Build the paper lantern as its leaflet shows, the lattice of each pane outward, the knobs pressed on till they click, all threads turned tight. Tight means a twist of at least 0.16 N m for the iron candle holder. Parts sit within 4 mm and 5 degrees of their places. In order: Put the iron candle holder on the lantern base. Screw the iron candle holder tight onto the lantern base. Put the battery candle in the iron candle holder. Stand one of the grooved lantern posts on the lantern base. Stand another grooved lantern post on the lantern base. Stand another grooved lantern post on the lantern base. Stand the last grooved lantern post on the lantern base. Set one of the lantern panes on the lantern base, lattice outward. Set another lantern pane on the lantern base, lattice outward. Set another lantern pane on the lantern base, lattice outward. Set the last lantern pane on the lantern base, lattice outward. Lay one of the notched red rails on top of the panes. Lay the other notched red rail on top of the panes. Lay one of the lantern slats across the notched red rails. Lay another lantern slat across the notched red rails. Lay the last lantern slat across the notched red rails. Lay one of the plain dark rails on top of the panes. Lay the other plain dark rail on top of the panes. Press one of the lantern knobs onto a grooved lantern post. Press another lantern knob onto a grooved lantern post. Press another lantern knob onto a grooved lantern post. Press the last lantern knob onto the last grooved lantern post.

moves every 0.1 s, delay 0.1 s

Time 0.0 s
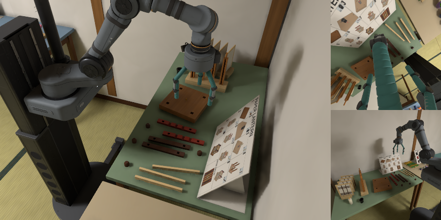C543 R526659441500600500469500405128e469574454

hold
R500497500
R500490500e500491500
R500482500e500482500
R500477500e500478500
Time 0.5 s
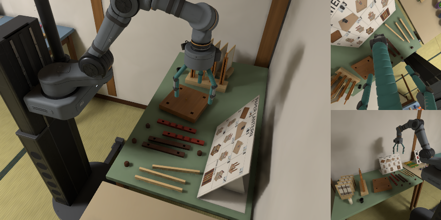C543 R526654441500600500469500405128e469570454

R500477500e500479500
R500480500e500479500
R500488500e501483500
hold
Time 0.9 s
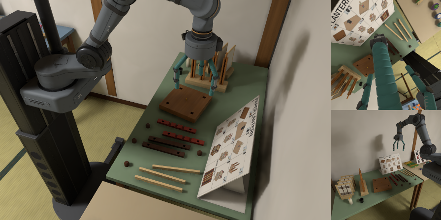C543 R526646441500600500469500405128e469562454

hold
hold
hold
R500499500
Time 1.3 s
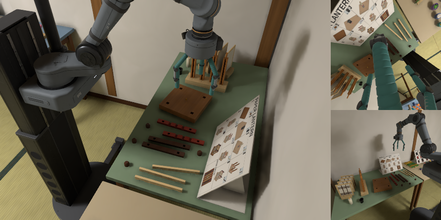C543 R526646441500600500469500405128e469561454

B500502502
B500508507
B500518515
B501528524
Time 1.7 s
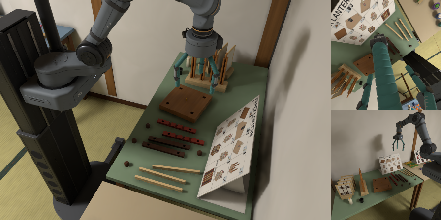C543 R528646447500600500471500404128e471561459

B502538533
B503546541
B505554546
B507559551
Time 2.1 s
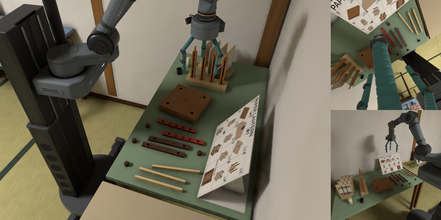C543 R535646483500600500483500402128e477561487

B510564555
B514566558
B517567558
B518565557
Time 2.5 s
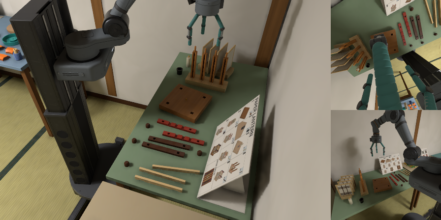C543 R543646535500600500500500400128e485562530

B521562556
B523556553
B522551548
B521544543
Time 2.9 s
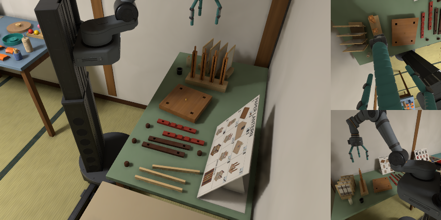C543 R546646583500600499515499401128e489562569

B519536536
B516528528
B512519519
B507510511
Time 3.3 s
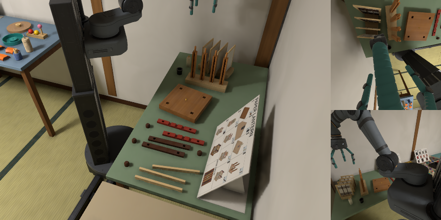C543 R546646610500600499524499403128e491562590

hold
hold
hold
hold
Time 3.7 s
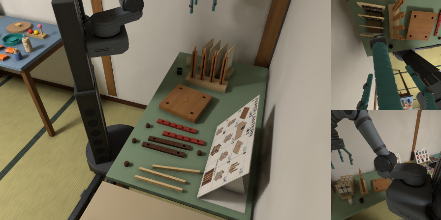C543 R546646610500600500525500403128e491561591

hold
hold
hold
R496511498500499500493
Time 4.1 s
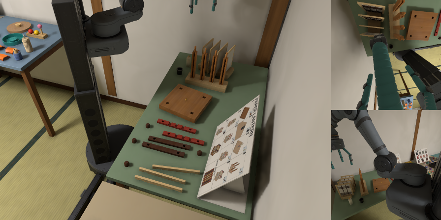C543 R546646611500600500525500403128e491561591

R492525497500498500479
R487539496500498500500
R484549495500497500469
R482555494500497500500
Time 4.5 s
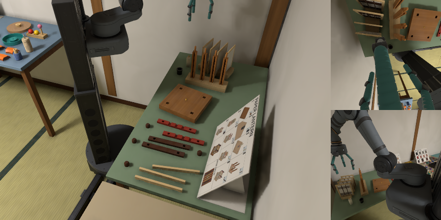C543 R541662609500600500528500404107e490562592

R482555494500497500470
R482556493500496500500
R482556493500496499473
R482556494500496499500
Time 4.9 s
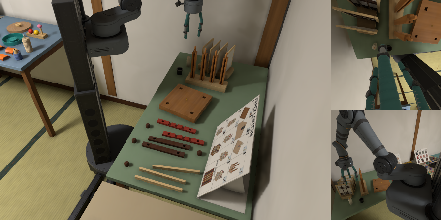C543 R533686606500600500533500406071e496567595

R481557494500496499487
R482556494500496500500
R483556494500496500500
R486555495501497499500
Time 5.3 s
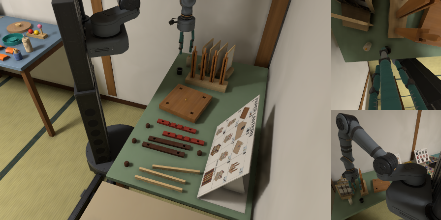C543 R525711604499600500538500408058e507580599

R487553496501497499500
R493542497
R498530499
R500515500
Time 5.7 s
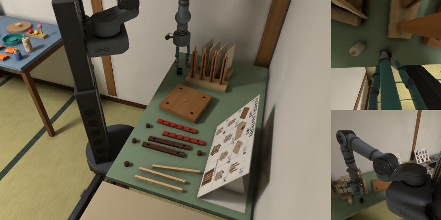C543 R521729602500600500541500409058e515596601

Re487507498
Re486502498
Re486502498
hold
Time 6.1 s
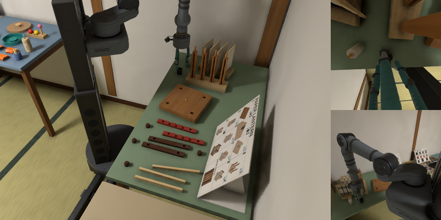C543 R521731602500600500541500409058e515597601

hold
R499510498
R499520496
R500523497
R500521499
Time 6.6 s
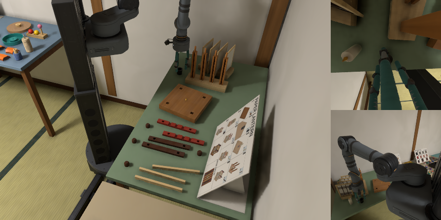C543 R521737601500600500541500409058e518604600

R500514500
R500508501
R500503501500500500500
hold
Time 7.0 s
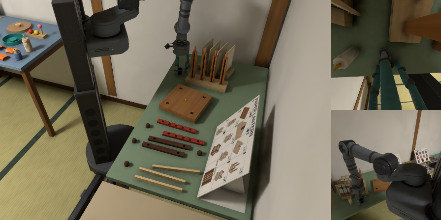C543 R521742602500600500541500409058e519608601

hold
R500500500500500500460
R500500500500500500460
R500500500500500500460
R500500500500500500460
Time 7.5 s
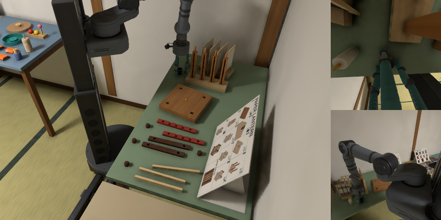C543 R521742602500600500541500409050e519608601

R500500500500500500460
R500500500500500500490
R500500500500500500490
R500500500500500500490
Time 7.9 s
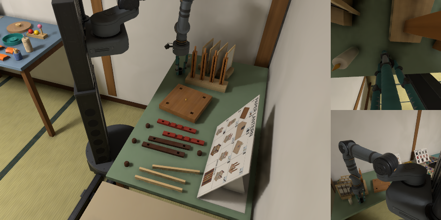C543 R521742602500600500541500409038e519608601

hold
hold
R500487496500498500500
R498474489500494500500
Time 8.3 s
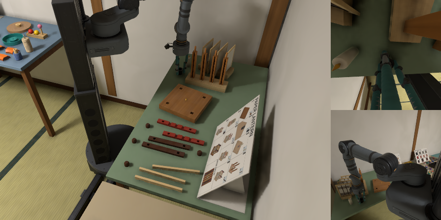C543 R520741601500600500541500409038e519606600

R495469471500485500500
R492470456500478500500
R494476453500476501500
R496482455499477501500
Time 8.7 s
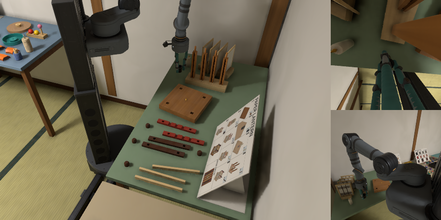C543 R518728588501600501562500422038e520594585

R500484451499475500500
R504483444499471500500
R509483438499469501500
R512486437499469501500
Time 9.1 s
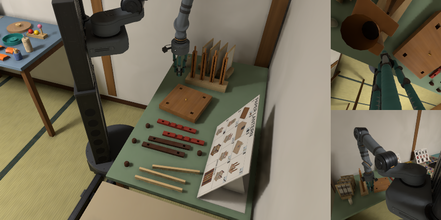C543 R519721566500600500588500452038e522587562

R513490437499469500500
R514495438499469499500
R514505440500471500500
R513514446500475500500
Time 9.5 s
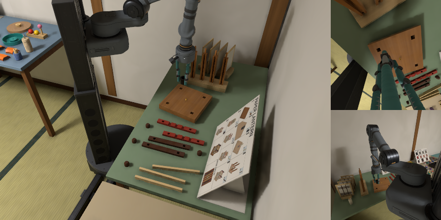C543 R524718539500600500600500496038e522585537

R508523466499484499500
R504525487499493499500
R501516499
R501505501
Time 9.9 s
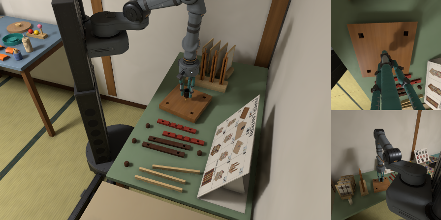C543 R527727526500600500599500516038e525594527

hold
hold
hold
R500500501
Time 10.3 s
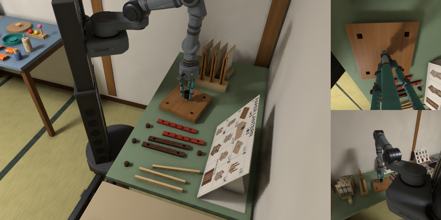C543 R527727526500600500599500516038e525594527

hold
R499500501
hold
hold
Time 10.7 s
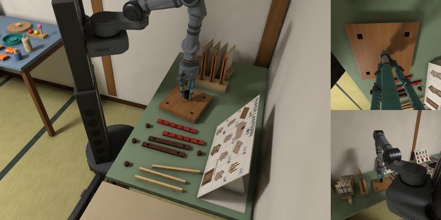C543 R527728527500600500599500516038e525594528

hold
R500501500
R499502499
R498504499
R498505499
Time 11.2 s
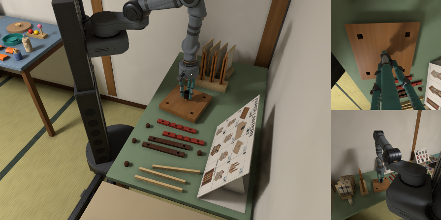C543 R527728526500600500599500516038e525595527

R499506500
R500505500
R500505500
R500505500
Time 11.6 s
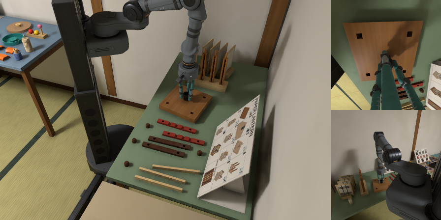C543 R527731526500600500599500516038e526598526

R500504500
R500499500
hold
hold
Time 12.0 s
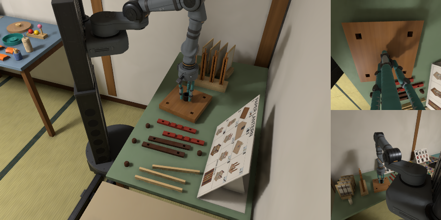C543 R527732526500600500599500516038e526598526

hold
hold
hold
R500500500500516500500
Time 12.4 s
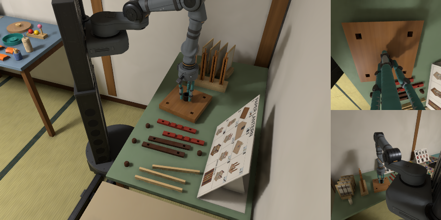C543 R527732526500600500599500516038e526598526

R500500500500534500500
R500500500500547500500
R500500500500553499500
R500500500500556499500
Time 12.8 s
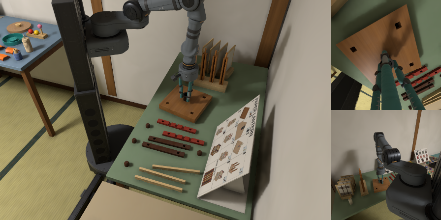C543 R527732526500600500589500454038e525598527

R500500500500556500500
R500500500500556500500
R500500500500556500500
R500500500500557499500
